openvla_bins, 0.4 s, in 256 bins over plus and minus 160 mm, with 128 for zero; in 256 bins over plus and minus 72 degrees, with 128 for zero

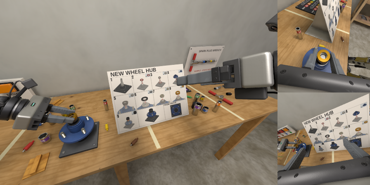R 153 -30 251, -54 3 84, 84 -5 54, 110. L -263 91 357, 71 32 63, 45 48 -75, 35. Base. Camera 1273, 0 -84 -54

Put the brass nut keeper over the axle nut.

128 128 128 128 128 128 255 128 130 129 128 128 128 3 128 128 128
